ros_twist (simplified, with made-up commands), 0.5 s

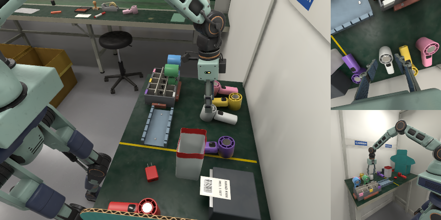R 617 238 888, 16 -3 -99, 8 100 -2, 62. Base. Camera 555 -301 1362, -14 70 -71, 98 18 -1

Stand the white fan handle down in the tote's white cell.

twist: {linear: {x: 0.009, y: -0.001, z: -0.063}, angular: {x: 0.00, y: 0.01, z: 0.00}}
gripper: {position: 0.040}
cmd_vel: {linear: {x: 0.000, y: 0.000}, angular: {z: 0.000}}
